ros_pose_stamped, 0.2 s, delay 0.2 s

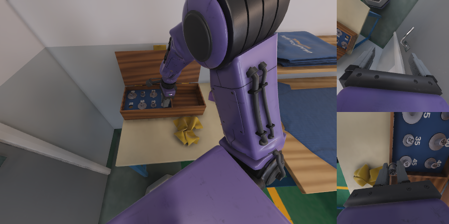R 471 -234 134, 3 14 -99, 97 -23 0, 23. L 471 351 491, 0 0 -100, 0 100 0, 94. Base. Head -31 54. Camera 112 -38 615, 50 -30 -81, -52 -85 0
right_pose: {position: {x: 0.4710, y: -0.2337, z: 0.1336}, orientation: {x: -0.783, y: -0.618, z: -0.057, w: 0.047}}
right_gripper: {position: 0.0235}
left_pose: {position: {x: 0.4708, y: 0.3509, z: 0.4913}, orientation: {x: 0.000, y: 1.000, z: 0.000, w: 0.000}}
left_gripper: {position: 0.0940}
base: {forward: 0.0000, left: 0.0000, turn_left: 0.000}
head: {pan: -0.548, tilt: 0.948}

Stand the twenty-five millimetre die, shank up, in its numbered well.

right_pose: {position: {x: 0.5109, y: -0.1820, z: 0.1346}, orientation: {x: -0.758, y: -0.648, z: -0.057, w: 0.050}}
right_gripper: {position: 0.0000}
left_pose: {position: {x: 0.4707, y: 0.3509, z: 0.4913}, orientation: {x: 0.000, y: 1.000, z: 0.000, w: 0.000}}
